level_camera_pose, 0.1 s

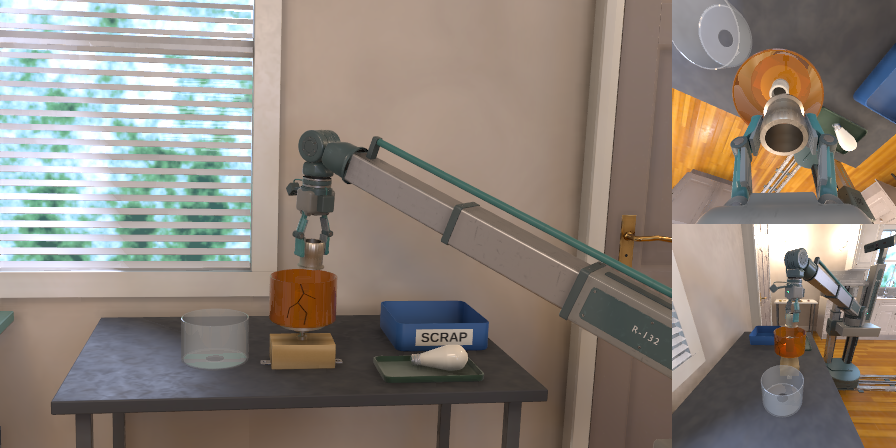R -44 300 1647, -5 100 4, 79 1 62, 52. Base. Camera 561, 0 15 99, 100 -3 0
R489575662495600504579501562052 B500500500

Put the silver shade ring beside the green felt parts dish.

R504573657482597514586509551043
